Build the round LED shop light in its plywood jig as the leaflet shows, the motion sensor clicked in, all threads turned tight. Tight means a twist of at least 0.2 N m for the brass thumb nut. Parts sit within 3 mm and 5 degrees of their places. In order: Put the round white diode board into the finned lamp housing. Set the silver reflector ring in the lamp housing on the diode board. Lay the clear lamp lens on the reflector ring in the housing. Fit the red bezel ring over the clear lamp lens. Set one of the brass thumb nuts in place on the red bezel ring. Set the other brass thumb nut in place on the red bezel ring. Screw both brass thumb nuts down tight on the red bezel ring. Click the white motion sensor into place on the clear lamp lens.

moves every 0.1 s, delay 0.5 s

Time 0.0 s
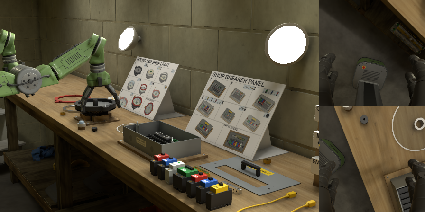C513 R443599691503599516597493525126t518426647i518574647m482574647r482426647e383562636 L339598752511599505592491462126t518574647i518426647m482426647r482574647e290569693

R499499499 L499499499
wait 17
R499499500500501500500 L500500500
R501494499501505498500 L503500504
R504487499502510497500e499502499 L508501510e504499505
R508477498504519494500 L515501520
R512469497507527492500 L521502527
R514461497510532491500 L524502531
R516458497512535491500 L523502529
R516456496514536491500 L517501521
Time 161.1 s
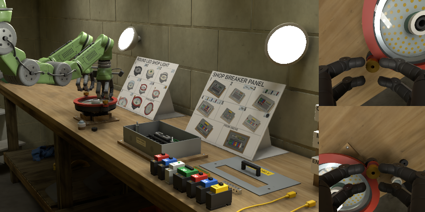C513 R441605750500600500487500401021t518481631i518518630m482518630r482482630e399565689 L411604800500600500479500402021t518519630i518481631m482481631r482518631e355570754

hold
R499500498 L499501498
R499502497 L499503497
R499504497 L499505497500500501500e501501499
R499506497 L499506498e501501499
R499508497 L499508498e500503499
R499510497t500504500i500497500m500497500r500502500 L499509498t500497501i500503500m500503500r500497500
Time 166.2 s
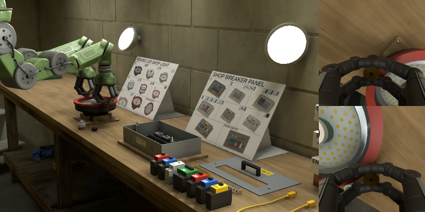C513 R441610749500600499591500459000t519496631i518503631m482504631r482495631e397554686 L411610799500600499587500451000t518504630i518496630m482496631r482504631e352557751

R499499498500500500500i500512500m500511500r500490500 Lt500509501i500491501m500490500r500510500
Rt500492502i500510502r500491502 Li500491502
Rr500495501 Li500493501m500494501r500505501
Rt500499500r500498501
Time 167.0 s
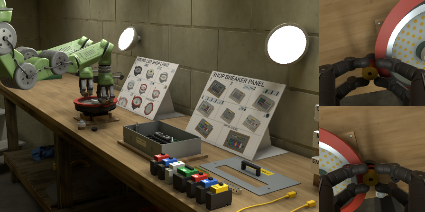C513 R441610749500600500536500407011t519486631i518513630m482513630r482487630e397553685 L411610798499600500529500404010t518514631i518487630m482488630r482512630e351556750

R499499498500438500500 L500498499501439500500i500501500
R499499499500438500500 L500499499501438500500
R500499499500438500500 L499499499500438500500
R500499499500438500500 L499499499500438500500
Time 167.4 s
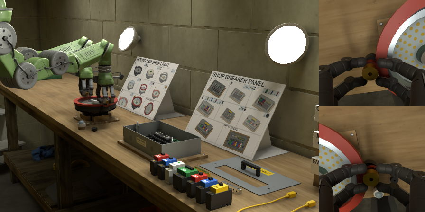C513 R441610749499600499549500413013t519485631i518514631m482515630r482485631e397553686 L411610798499600500542500409015t518515631i518484631m482485631r482514631e352557750

R499498499500438500500 L499499499500438500500
R499498499500438500500 L499499499500438500500
R499499499500438500500 L499498499500438500500
R500499498500438500500 L500499498500438500500
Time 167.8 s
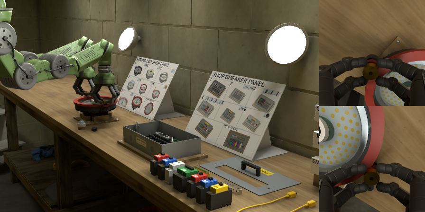C513 R441610749500600500598500482013t519485631i518515631m482515630r482486631e397557686 L412610799500600500596500473014t518515631i518485631m482485631r482514631e352562751

R499499498500437500500 L500499498500438500500
R500499498500438500500 L499499498500438500500e503504502
R499500498500438500500e502504502 L499499498500438500500e502499501
R499499498500438500500e501499501 L499499498500438500500e502498501
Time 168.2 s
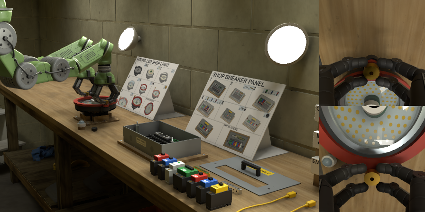C513 R441610749500600499576500565013t519485631i518515631m482515630r482486631e398560687 L411610799500600500581500559013t518515631i518485631m482485631r482514631e353566752

R499499499500438500500e501497499 L500499499500438500500e502499501
R500500498500438500500 L499500499500438500500
R500500498500438500500 L500499499500438500500e502500502
R500499499500438500500e502504501 L500499499500438500500e501497501
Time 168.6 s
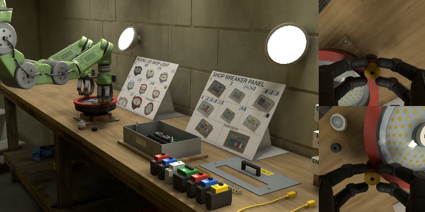C513 R441609749501600500496500600013t519485631i518515631m482515630r482486631e398564687 L411610799501600500504500600013t518515631i518485631m482485631r482514631e353570752

R499499499500438500500t500503500i500497500m500497500r500503500 L499499498500438500500t500497500i500503500m500503500r500497500e501497501
R499499498500438500500t500505500i500495500m500495500r500505500e502503502 L499499498500438500500t500495500i500505500m500505500r500495500e501500501
R499499498500438500500t500505500i500495500r500505500e502500501 L499499498500438500500i500505500m500505500r500495500e502500501
R500499498500438499500t500504500i500495500m500495500r500505500e501497501 L499498499500438500500t500496500i500505500m500505500r500495500e502499501
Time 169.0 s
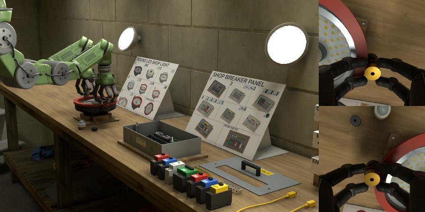C513 R441610749500600500419500559013t519485631i518515631m482515630r482486631e398564687 L411610799500600501425500566013t518515631i518485631m482485631r482514631e354570752

R499500499500442499500t500504500i500495500m500495500r500505500e500498500 L499499499500442500500t500496500i500505500m500505500r500499500e501499501
R499500498500463500500i500495500m500495500r500505500 L500499498500463500500t500496500i500505500m500505500
R499499498500490500500t500504500i500496500m500496500r500500499 L500499498501489500500t500496500i500504500m500500499
R500499498501522500500t500504497i500492495m500493496r500508495 L500499498501522500500t500496496i500508495m500508495r500491495
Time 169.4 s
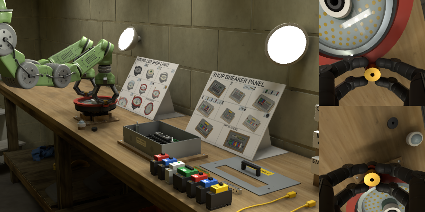C513 R441610749500600500401500485010t519487631i518513631m482514630r482487631e398566687 L411610799500600500400500493011t518513631i518487631m482486631r482513631e354570752

R500500498501547500500t500512490i500480485m500481486r500520485 L500499498500548500500t500486489i500521483m500522484r500476484
R500499498500560500500t500518485i500473476m500474477r500528477 L500498498500560499500t500479481i500531470m500531472r500468471
R499499498500562500500t500520483i500471473m500471473r500530473 L500498498500562499500t501477480i500532467m500532469r500468469
R499498498500562500500t500521481i500469470m500469470r500531470e500495500 L500498498500563500500i500531468r500468469e498486499
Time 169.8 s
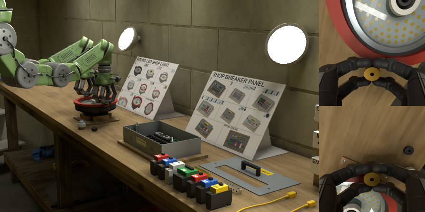C513 R441610749500600500445500416000t519492631i518508631m482508630r482493631e398566687 L411610799499600500438499421000t518508631i518493631m482492631r482509631e354570752

R499498498500562500500t500522480i500468468m500468468r500532468 L499498498500562500500i500532467r500467469
R500498498500562500500 L499498498500562500500t499478479
R499499498501563500500 L499499498501562500500m500532468r500466468
R500499498501563500500 L500499498501562500500
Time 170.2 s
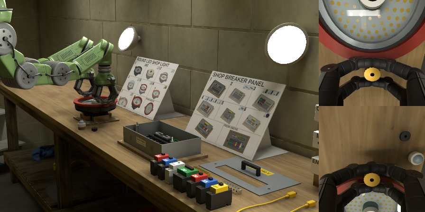C513 R441610749500600500411500454000t519495629i518504630m482505629r482495629e398564687 L411610799500600500408500461000t518505629i518496629m482495629r482506629e353568752

R500499498500562500500 L500498498500562500500t500480482i500530471m500530473r500469472
R500499498500562500500 L500499498500562500500t500484487i500524479m500525481r500474480
R499498498500562500500 L500499499500562500500t500485488i500522481m500523483r500476482
R499498498501562500500e501492500 L500499498500562500500m500523482e501494501
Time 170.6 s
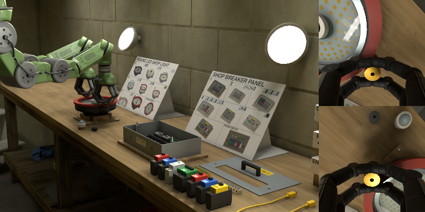C513 R441610749500600500405500530000t520495629i518504629m482506629r482496629e398561686 L411610799500600500407500538000t520504630i518496630m482496629r482506629e352563751

R500499498501562500500e501499500 L500499498500562500500i500523480m500524481r500475481e502500501
R500499498500562500500 L500499498501563499500t500484487i500524479m500525480r500474480
R500499498500562500500 L500499498500563499500t500485488i500522481m500523482r500476482e502501501
R500499498500562500500 L500499498500562500500
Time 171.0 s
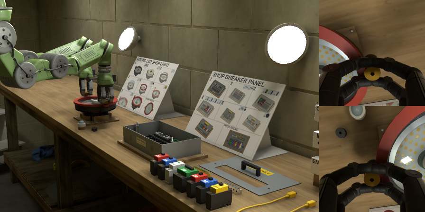C513 R441610749500600500464500593000t520495629i518504629m482506629r482496629e397556686 L411610799500600500472500596000t519504630i518496631m482496630r482505630e351559751

R500499498500562500500 L500499498501562500500e503501501
R500499498500562500500e502493502 L500499498501562500500t500484487i500524480m500524481r500475480e502501501
R500499498501562500500e502500501 L500499497500562500500i500525479m500525480e503500501
R500499498501562500500 L501499497500562500500t500486488i500522482m500522483r500477482e503501501
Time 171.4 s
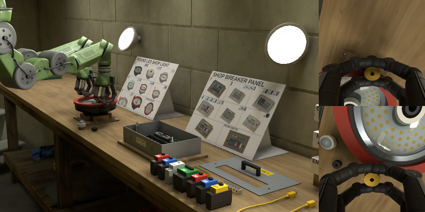C513 R441610749500600500560500580000t520495629i518504629m482506629r482496629e397553686 L411610799500600500566500575000t519504630i518496631m482496630r482505630e351557751

R500499498500563500500e501495500 L501499497500562500500e502502501
R499499498500562500500 L500499497500562500500t500485488i500523481m500523482r500476482
R499499498500558500500t499522481i500469469m500468469r500532469 L500499497500558500500t500485487i500524480m500524481r500475481
R500499498500537500500t499516487i500476479m500475479r500524479 L500499497500537500500t500490491i500517486m500517487r500482487
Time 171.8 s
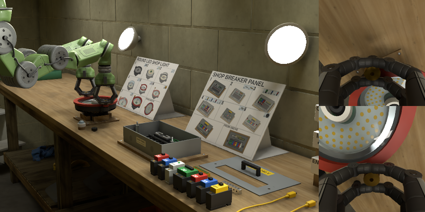C513 R441610749500600499600500503000t520495629i518504629m482506629r482496629e397548686 L411610799500600500600500495000t519504631i518496631m482496630r482505630e351557751

R500499498500515500500t499503496i500494494m500492494r500507494 L500499497500515500500t499501497i500503495m500502496r500497496
Rt499492501i500508501m500507501r500492501 Lt499509500i500492500m500492500r500508500
Rt499491501i500510501m500509501r500490501 L500499498t500509501i500491501m500491501r500509501
Lt500507501i500492501m500492501r500508501
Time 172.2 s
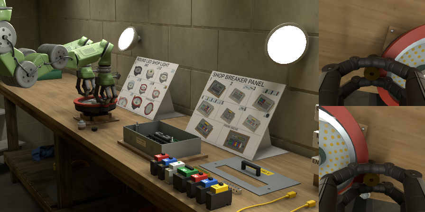C513 R441610749499600500565500424000t520495629i518504629m482506629r482496629e397547685 L411610799499600500559500419000t519504630i518495631m482495630r482505630e352557751

Ri500506501r500493501 Li500495501m500493502
Li500498500m500497501
R499499499i500501500r500499500 Lm500499500
Lm500501500
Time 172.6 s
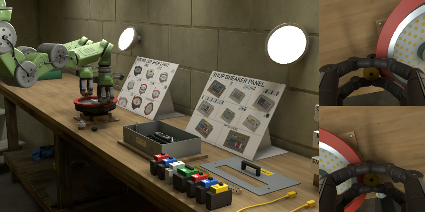C513 R441610749499600500536500407000t519493629i518505629m482506629r482494629e397546685 L411610799499600499528500404000t518507629i518493629m482493629r482507629e352555751

Rr500501500
hold
hold
R500499499500475500500 L500499499500475500500
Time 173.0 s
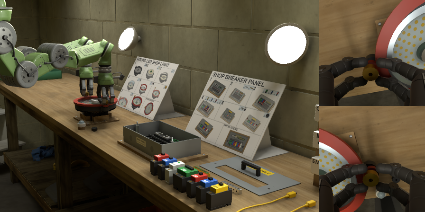C513 R441610749499600500536500407013t518486630i518514630m482514631r482485630e397546685 L412610799499600500528500404013t518514630i518485631m482485631r482514631e352555751

R501499499500450500500 L500498500500450500500
R500499499500439500500 L499498500501439500500
R500499498500438500500 L499499499501438500500
R499499498501438500500 L499499498500438500500
R499499498501438500500 L500498498500438500500
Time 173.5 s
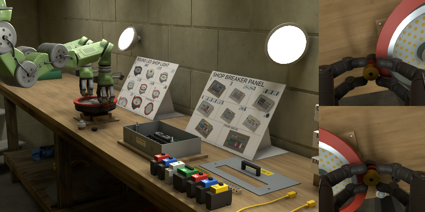C513 R441610749499600500537500407013t518485630i518515630m482514631r482485630e397546685 L411610799499600500529500404013t518514630i518485631m482486631r482515631e352555751

R499499499500438500500 L500498499500438500500
R500499499500438500500 L499499499500438500500
R500499499500438500500 L499499499500438500500
R500499498500438500500 L499499498500438500500
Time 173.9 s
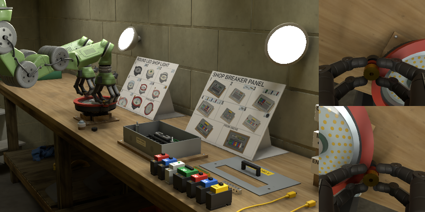C513 R442610749500600499592500461013t518485630i518515630m482514631r482486630e397550686 L411610799500600500588500453013t518514630i518485631m482486631r482515631e352560751

R499499498500438500500 L500499498500438500500
R499499498500438500500 L500499498500438500500
R499499498500438500500 L500499499500438500500
R499499499500438500500 L499499499500439500500e503502502
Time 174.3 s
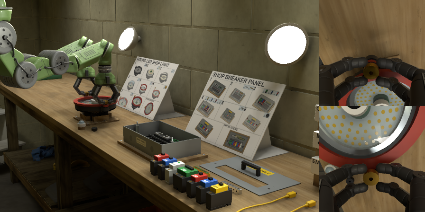C513 R441610749500600500588500547013t518485630i518515630m482514631r482486630e397554686 L411610799500600500592500540013t518514630i518485631m482486631r482515631e353565752

R500500499500438500500 L499499499500439500500e502498501
R499499498500438500500e503506502 L499499498499438500500e502498501
R499499498500438500500e501500501 L499499498499438500500e502499501
R500498499500438500500 L499498499500438500500
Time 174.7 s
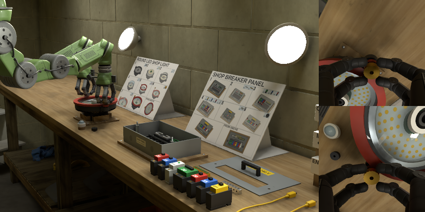C513 R442610749500600500529500596013t518485630i518515630m482514631r482486630e398558686 L412610799501600500537500593013t518514630i518485631m482486631r482515631e353569752

R500500498500438500500 L499499499500438500500e502501501
R499500498500438500500t500503500i500497500m500497500r500503500e502504501 L500499499500438500500t500497500i500503500m500503500r500497500e502498501
R499500498500438500500t500505500i500495500m500495500r500505500e501499501 L500500498500438500500t500495500i500505500m500505500r500495500e502497501
R499499499500438500500m500495500 L499499498500438500500i500505500m500505500
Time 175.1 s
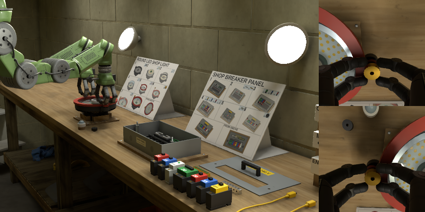C513 R441610749500600500434500575013t518485630i518515630m482514631r482486630e398561686 L411610799501600500441500581013t518514630i518485631m482486631r482515631e354570752

R499499499500438500500t500504500i500495500m500495500r500505500 L499499498500438500500t500496500i500505500m500505500r500495500e502500501
R500500498500442500500t500503500i500495500m500495500r500505500 L499499499500442500500t500497500i500505500m500505500r500495500
R500499498501463500500t500503500i500495500m500500499r500505500 L500500498500463500500t500497500i500505500m500505500r500495500e502499501
R500499498501490500500t500504500i500496500m500502500r500501500 L500499498500489500500t500496500i500504500m500501500r500501500
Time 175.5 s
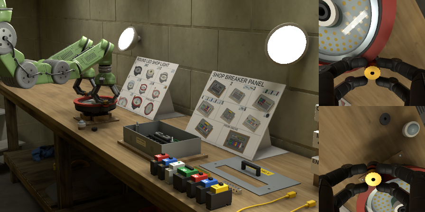C513 R442610749500600500400500496012t518486630i518514630m482514631r482486630e398563687 L411610799500600500400500505012t518514630i518486631m482486631r482514631e354570753

R500499497500523500500t500500499i500499499m500499499r500501499 L500499498500522500500t500496497i500507496m500507495r500493496
R500500497500548500500t500509493i500485489m500483490r500515489 L499499498500548500500t500487490i500520485m500521484r500479485
R500499498500560500500t500516486i500474478m500472479r500526479 L499499498501560500500t500482484i500528475m500529475r500471476
R500499498500562500500t500523480i500468467m500466467r500532467 L500498499501562500500t500480483i500529472m500530472r500470473
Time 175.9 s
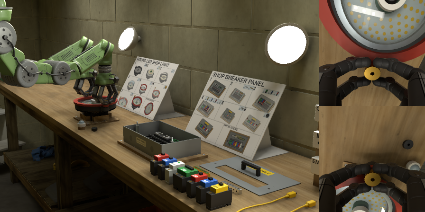C513 R441610749500600500439500420001t518491630i518508631m482508631r482492631e398564687 L411610799500600500433500426001t518508631i518492631m482492631r482508631e354571753

R500499498500563500500t500522481i500468468m500467468r500531469 L500498499500562500500t500479481i500532468m500532469r500468470
R500498498500563500500 L500498499500562500500t500478481i500532468m500533467r500467468
R500498498500562500500t500522480i500467467r500532469 L500498498500562500500
R500499498500562499500m500467468 L500498498500562500500
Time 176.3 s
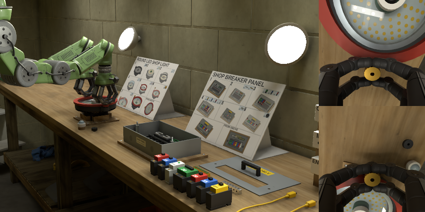C513 R441610749500600500431500427000t518493630i518506631m482508630r482494630e398563687 L411610799500600500425500433000t518506630i518494631m482494630r482507630e354569752

R500499499501562499500 L500498499500562500500t501478480i500532467r500466467
R500499499501562500500r500532468 L500498499500562500500i500532466
R501499499501562500500 L500498499500562500500t500479481i500531468m500532469r500467469
R501499499500562500500 L500499499500562500500t499481484i500529473m500530473r500470474
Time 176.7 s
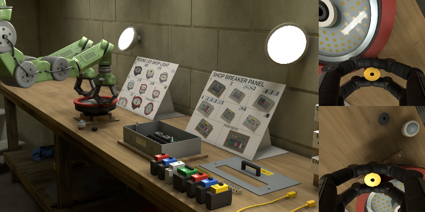C513 R441610749500600500402500519000t518495629i518506630m482505629r482495629e398559686 L411610799500600500404500527000t518505629i518496629m482495630r482505629e353566752

R500498499500562500500 L500499499500562500500t499481483i500530472m500530472r500469472
R500499499501563500500 L500499499500562500500
R500499499501563500500e501493500 L500499499500562499500t501482485i500528475m500528475r500472476e501496500
R501499498500562500500 L500499498500563499500
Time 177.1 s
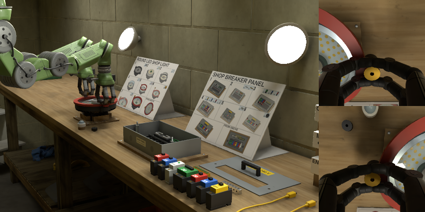C513 R441610749501600500454500589000t517494630i518505630m482505630r482496629e397554685 L411610799500600500461500592000t519504630i518496630m482495630r482505630e352562751

R501499498500562501500 L500499498501562500500r500471475e502501501
R501499498500562500500 L500499499501562500500t500482484i500528474m500529474
R500499498501562500500 L500499499500562500500e502502502
R500499498501562500500 L500499499500562500500t499481484i500530473m500530473r500470473
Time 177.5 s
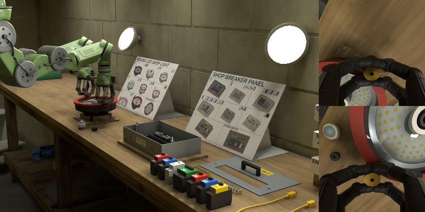C513 R441610749501600500540500592000t517494630i518505630m482505630r482495629e397548686 L411610799500600499548501588000t518504630i518496630m482495630r482505630e352557751

R501499498500562500500 L500499499500562500500t499480482i500531471m500531471r500469471e502500501
R500499498500562500500e502499502 L500499499500562500500t500480483i500530472m500530472r500470472e502502501
R500499498500562500500 L500499499500562500500t501481483r500470473
R500499498500558500500e502502501 L500499498500559500500t501484486i500526477m500526478r500473478e501496500
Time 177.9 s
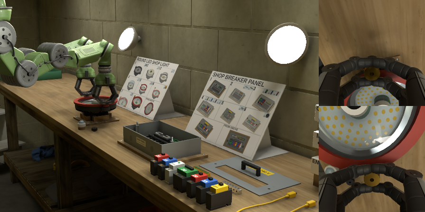C513 R441610749500600499593500536000t517494630i518505630m482505630r482495629e397546686 L411610799500600500596500528000t519504630i518495630m482495630r482505630e352557751

R500499498500537500500t501517485i500475477m500474478r500525478 L500499498500538500500t500489491i500519485m500519485r500480485
R500499498500515500500t501504495i500493492m500492493r500507493 Lt499501497i500503495m500504495r500496495
Rt501493500i500508500m500507500r500492500e501524500 L500499499500502500500t499509501i500491500m500492500r500508500
Rt501492501i500510501m500509501r500490501e501524500 Lt500509501i500490500m500491500r500509501
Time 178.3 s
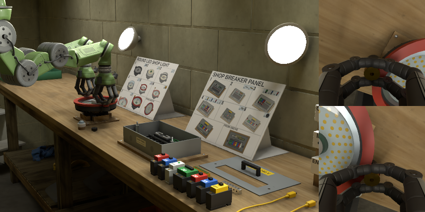C513 R441610749500600499580500440000t517494630i518505630m482505630r482495630e397546686 L411610799499600499575500434000t518504630i518496631m482495630r482505630e352557751

R500498498i500509502
Rm500505501r500494502e501524500 Lm500494501r500506501
Rr500498500e501524500 L499499498m500498500r500502500
hold
